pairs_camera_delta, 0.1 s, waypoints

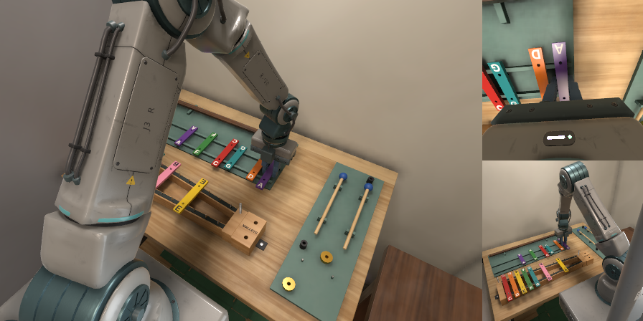R 83 29 782, -1 69 73, 87 37 -33, 20. Camera 1436, 1 -68 -73

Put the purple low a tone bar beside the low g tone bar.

position x=+0 y=-1 z=+0 rotation rx=+0.1 ry=+0.1 rz=+0.0 grip=-7
